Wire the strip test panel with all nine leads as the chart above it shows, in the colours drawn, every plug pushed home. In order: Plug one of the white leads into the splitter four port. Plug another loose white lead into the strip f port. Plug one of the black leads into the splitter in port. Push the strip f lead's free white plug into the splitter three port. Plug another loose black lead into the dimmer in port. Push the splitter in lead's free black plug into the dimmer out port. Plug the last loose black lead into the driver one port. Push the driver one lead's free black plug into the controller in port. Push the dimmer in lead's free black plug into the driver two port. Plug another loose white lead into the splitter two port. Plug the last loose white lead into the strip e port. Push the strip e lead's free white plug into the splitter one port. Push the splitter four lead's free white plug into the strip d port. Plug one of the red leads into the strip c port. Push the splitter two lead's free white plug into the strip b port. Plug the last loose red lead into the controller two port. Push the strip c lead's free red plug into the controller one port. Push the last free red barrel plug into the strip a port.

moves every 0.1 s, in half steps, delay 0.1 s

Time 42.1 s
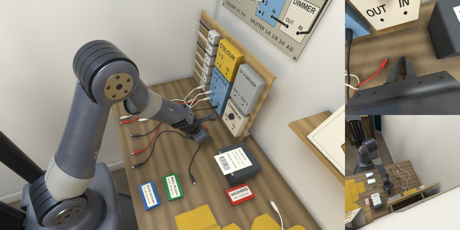C549 R539675369553582523539500408020e468560326

R504508500
R500502500
hold
hold
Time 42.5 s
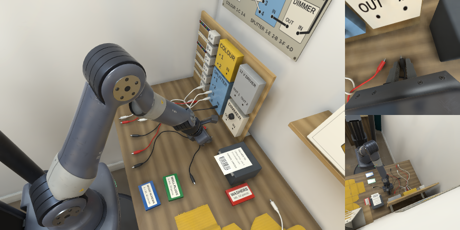C549 R540678370553582523539500408020e470561327

hold
R500498498500500500480
hold
hold
hold
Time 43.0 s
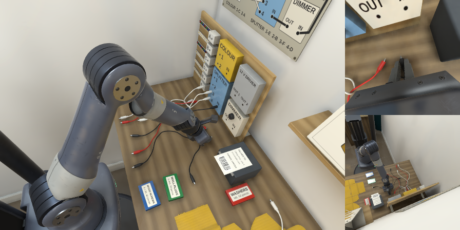C549 R540678370553582523540500408011e470562327

hold
hold
R496492496
R487476493
R481458490
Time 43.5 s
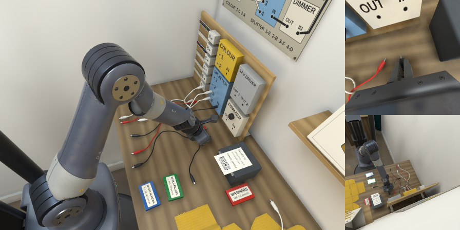C549 R540677370553582523539500408010e470561327

R477446486
R488438481500504500500
R512430475498508502500
R542442478498508502500
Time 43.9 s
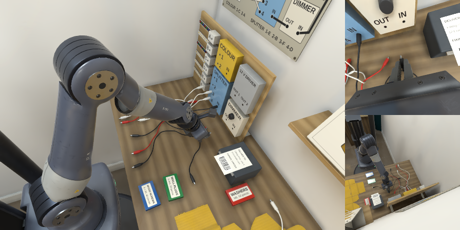C549 R537665366553582522538500407010e462555321

R569466491498508502500
R575490503
R555500509500502500500
R531502507
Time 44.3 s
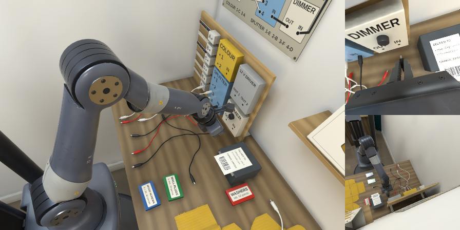C549 R550659366552583518534500406010e465555319

R512500503
hold
R500498498
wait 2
R508500499504502496500
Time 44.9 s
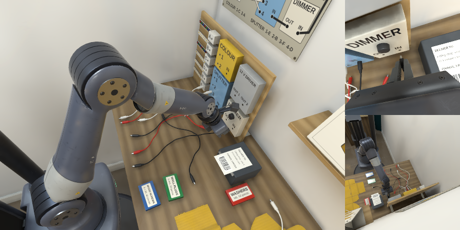C549 R553659366553583519534500406010e467557320

R514500501505504491500
R516500502
R512498503
R512496503
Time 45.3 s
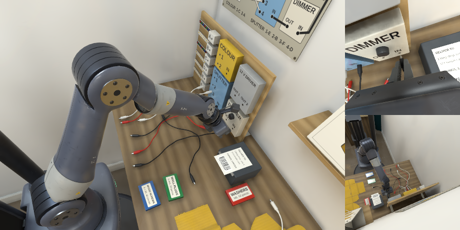C549 R555660367556581519532501405010e469558321

R512498503
R514500503
R518500504
R523502506
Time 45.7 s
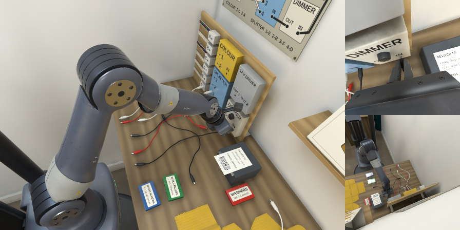C549 R558659368556581519532501405010e470559322

R525502506
R525504506
R518506504
R508502501
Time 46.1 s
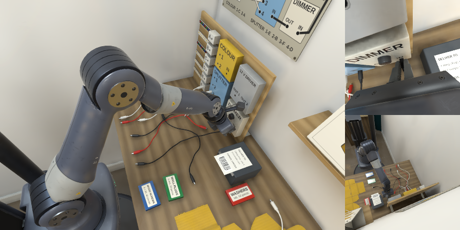C549 R559659368555581519532501405010e471560322

R498498496
R496498496
hold
hold
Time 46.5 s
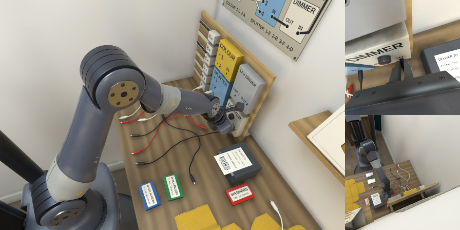C549 R559660368556581520532501405010e471559322

R498496496500500500510
hold
hold
hold
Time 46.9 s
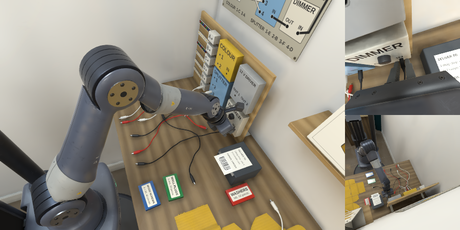C549 R559659368556580520532501405020e471559322

R496496498
R485482495
R471464491500496500500
R449452491498478504500
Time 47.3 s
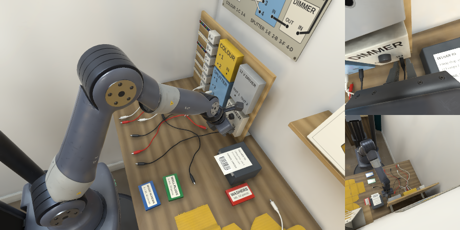C549 R558658368556581520532501405020e469558321

R433448494497460508500
R428456499493446511500
R426466505493438511500
R422472507491430511500
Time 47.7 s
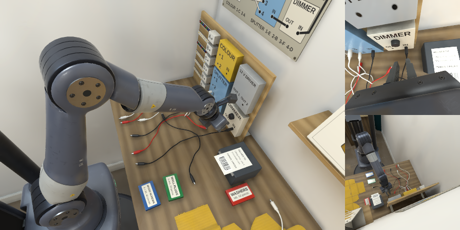C549 R545648367546584530555500417020e459551313

R418472508489424509500
R412474508487418509500
R410478509487416507500
R410486509490414505500
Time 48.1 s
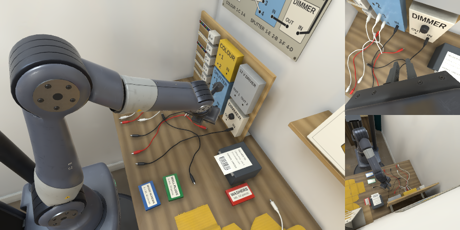C549 R527642369519589542591500458020e452548309

R410494509492414503500
R412506508496416500500
R414516506500416502500
R414526506504416504500
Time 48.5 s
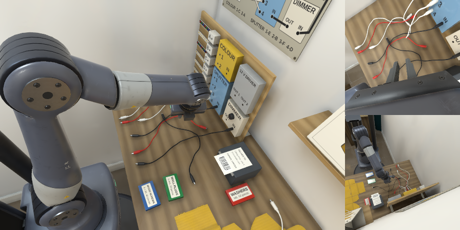C549 R508641370492591540598500519020e450547308

R418534506507416505500
R420542506509418507500
R422548505509418511500
R424552505507418513500
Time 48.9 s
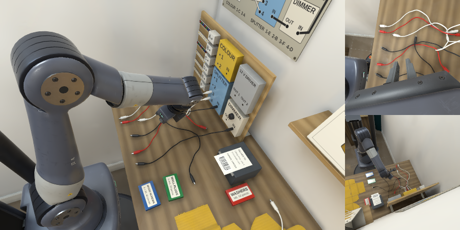C549 R490648372466589531568500573020e453549313

R424556503505418516500
R424562501505428514500
R424574501503444510500
R434572500501466506500
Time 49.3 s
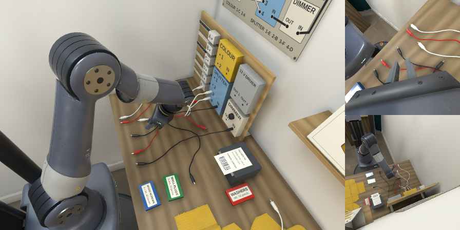C549 R474661373445583508515500599020e460555325

R450564501
R468548499
R480536498
R488522497
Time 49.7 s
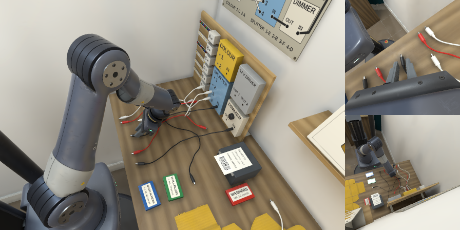C549 R462675373443582499500501600020e462561335

R496508498502500500500
hold
R500500498
hold
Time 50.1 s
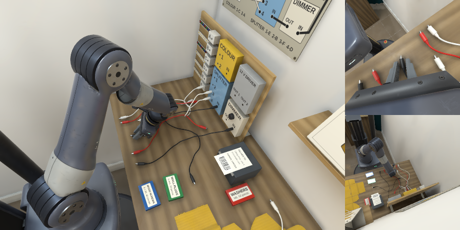C549 R461678373443582500500500600020e463562336

hold
hold
R500498498500500500480
hold
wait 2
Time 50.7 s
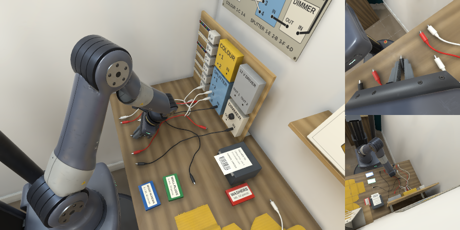C549 R461678373443582500500500600011e463562336

R502488498
R510470499
R520450498500504500500
R530436499500512498500
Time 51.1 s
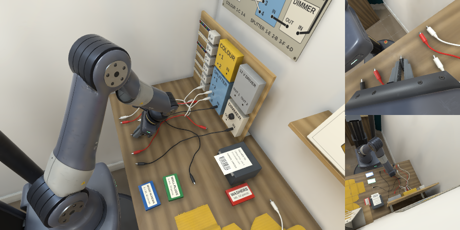C549 R462675373443582500500500600010e462560334

R546434502500530496500
R565444504500554496500
R579454505499574494500
R581462506497580494500
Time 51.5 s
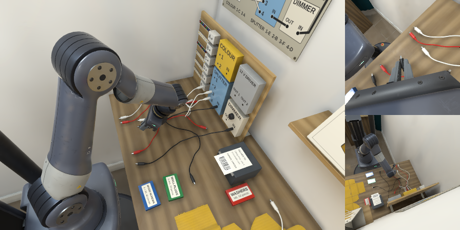C549 R472662374446583513523500597010e459555325

R581466506495582494500
R583468506495582494500
R581472504495584494500
R579476503498584496500
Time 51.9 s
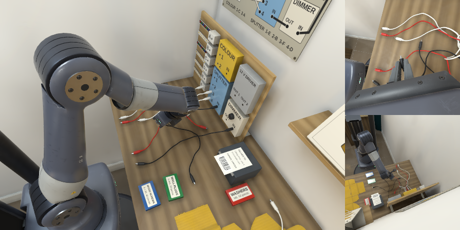C549 R490654376465586538575501566010e457551316

R578482501498584496500
R576490499498582498500
R574496499500582498500
R572500497502584498500
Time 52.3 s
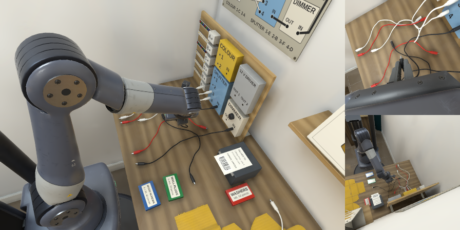C549 R507651376495587549600500510010e454549311

R566506498504580498500
R562510496506578497500
R558512495506574497500
R550512495504564496500
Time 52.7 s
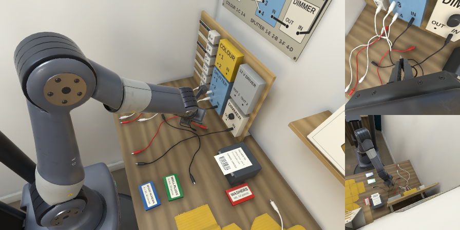C549 R522652376525586544587500451010e453549313

R546512496504556496500
R548512497504554498500
R567518504504556498500
R581522508502554496500
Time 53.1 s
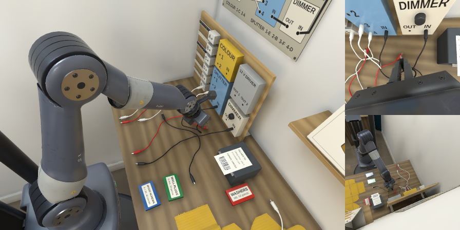C549 R533655375544584531557500418010e457551318

R569518509502536498500
R551510509502516498500
R526504504
hold
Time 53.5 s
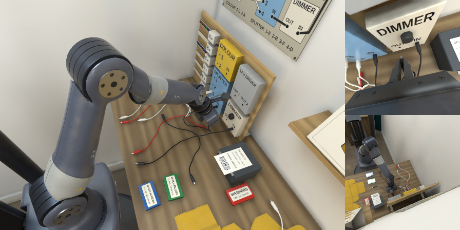C549 R548659378552583519534500406010e466558326

R500498498
R500498498500502500500
hold
hold
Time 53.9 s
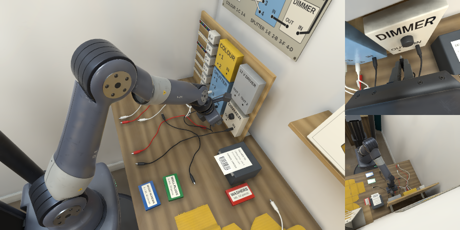C549 R549659378552583518533500406010e466559326

hold
R506498499
R512496501
R514496501
R514498501
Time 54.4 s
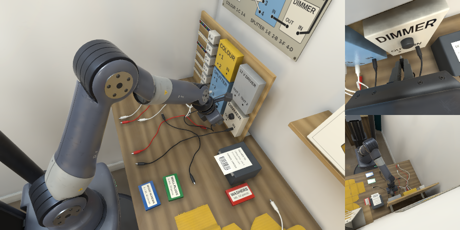C549 R550659379552583518533500405010e467559326

R514498503
R512498503
R512498503
R516500502
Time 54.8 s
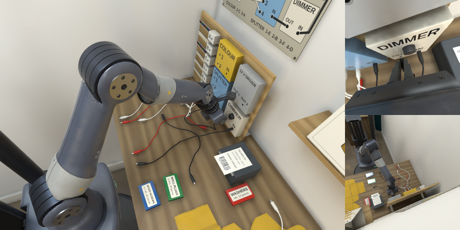C549 R553659380552583518533500406010e469561327

R520502504
R523502506502500498500
R518504504
R516502502
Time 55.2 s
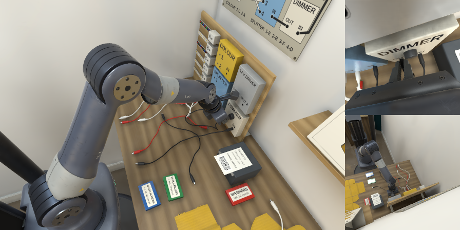C549 R555660380551584518533500406010e471562328

R506500499
R496496496
R493494495
hold
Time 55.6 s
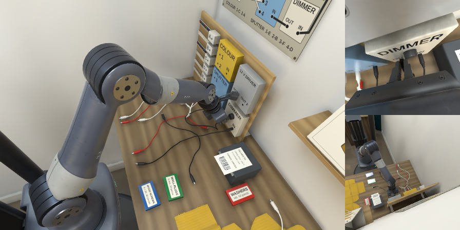C549 R555660380552583519533500406010e470562328

hold
R495494494500500500510
hold
hold
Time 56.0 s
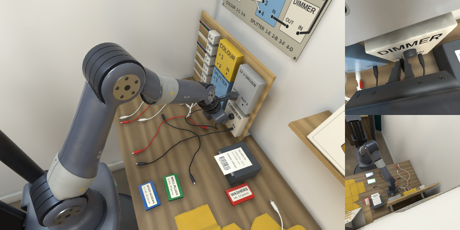C549 R555659380552583519533500406017e470561327

hold
R498496498
R487482495500502500500
R475464488500504500500
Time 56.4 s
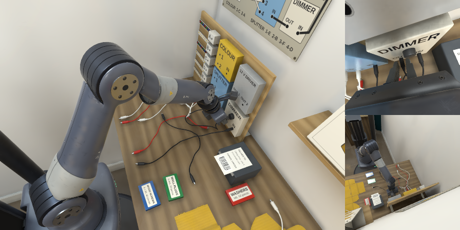C549 R554658380552583519533500406020e469561327

R455450474498512504500
R442446461499524508500
R431450446499538512500
R421458433498550516500
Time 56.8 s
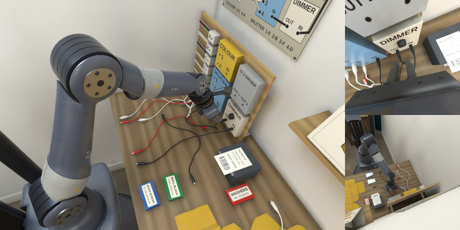C549 R544648374551585512520501402020e461554322

R414460424498558516500
R416468422500564516500
R422484417501572512500
R430504416501578506500
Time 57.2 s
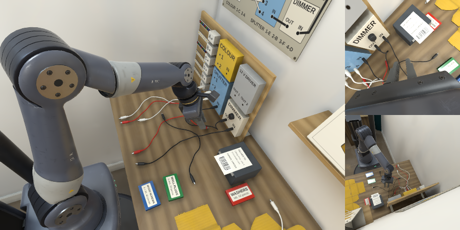C549 R526641357541591490476501403020e449548314

R448532423498580496500
R467558429491582491500
R484580435485580487500
R496592440481574488500
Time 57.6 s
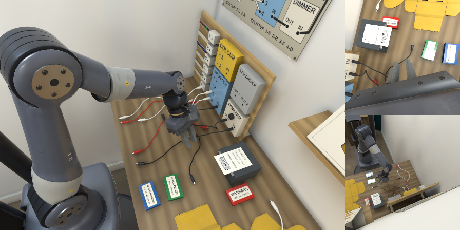C549 R517650341531588465426500433020e447548314

R504594441485556489500
R510590441489536493500
R511574451496518496500
R511558463
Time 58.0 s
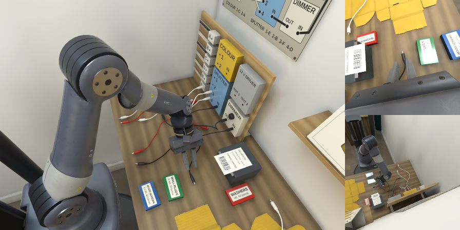C549 R518669329520582446407500464020e463556325

R506542475500500500500
R502528484
R501514492
R502504496
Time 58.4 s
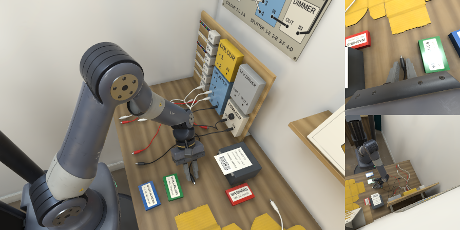C549 R520678324520582446406500465020e469561327

hold
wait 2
R498500498500500500480
hold
hold
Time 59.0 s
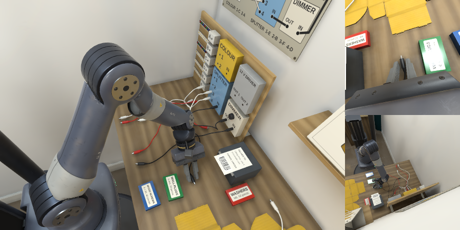C549 R520678324520582446406500465015e470561327

hold
hold
hold
R498488504
R497470510
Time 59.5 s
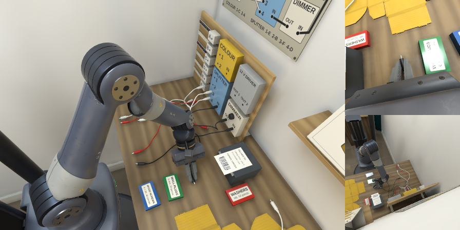C549 R520678324520582446406500465010e470561327

R494452519500498500500
R490438525502494500500
R491426537504478502500
R493422549506456503500
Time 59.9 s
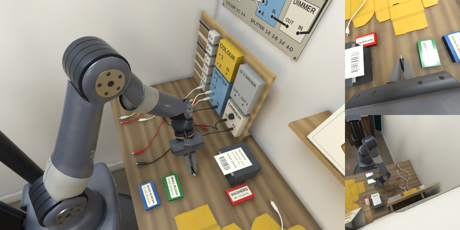C549 R518667329522582448408500461010e464557325

R497422557507438505500
R502420562507426507500
R510422567507422507500
R521424574504420504500
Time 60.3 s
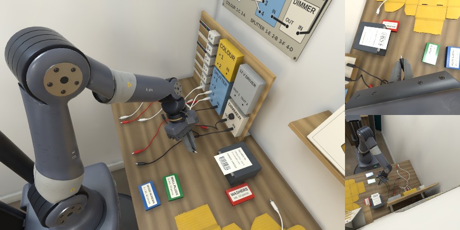C549 R518650342539586467437499423010e449549316

R535426577500422500500
R548428578500424498500
R558434577500430496500
R563438574499434492500
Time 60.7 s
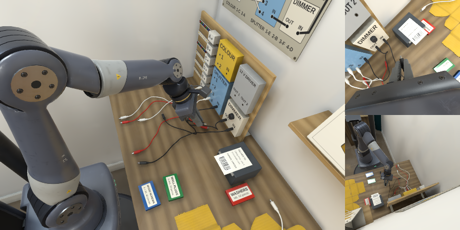C549 R526634359550586494488500401010e443546310

R571448572499440492500
R578462565501450494500
R573480551502466496500
R559494533502482496500
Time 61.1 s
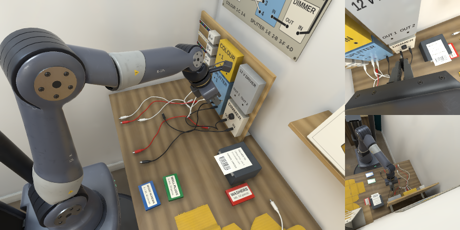C549 R542624375552584516529500404010e449548313

R534502515
R514502503
hold
R500498498
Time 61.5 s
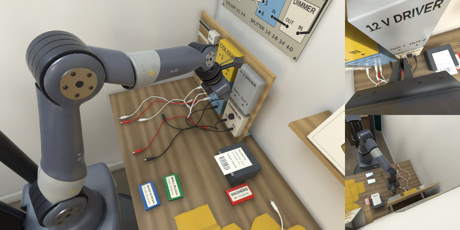C549 R548624378553583518533500406010e455551317

hold
hold
hold
R506498499
R512498501502500500500
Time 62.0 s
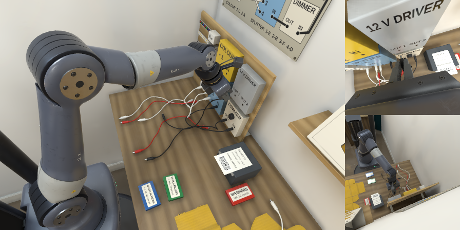C549 R549624378553583518533500406010e455551317

R514500503
R514498503
R512498503
R512498503
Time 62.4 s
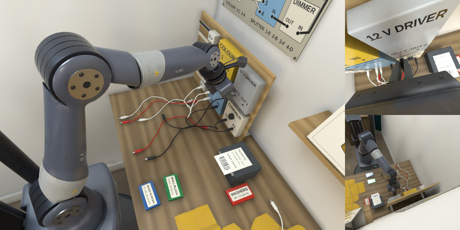C549 R552624379553583519533501406010e457552318

R514498503
R518500504
R520502504
R525504506
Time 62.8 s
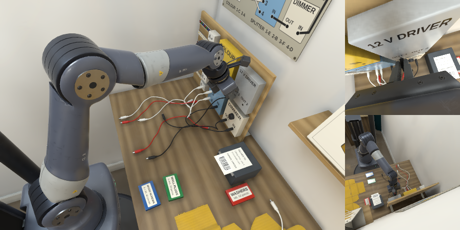C549 R554624380552584518533501406010e459553319

R523504506
R516504502
R506500499
R496496496
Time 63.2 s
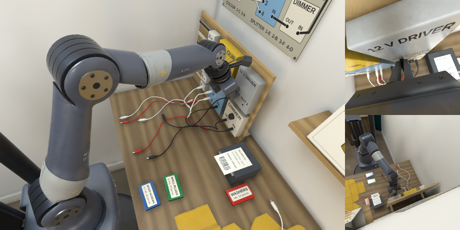C549 R555625380551584518533501406010e461554320

R494496497
hold
hold
R495496494500500500510
hold
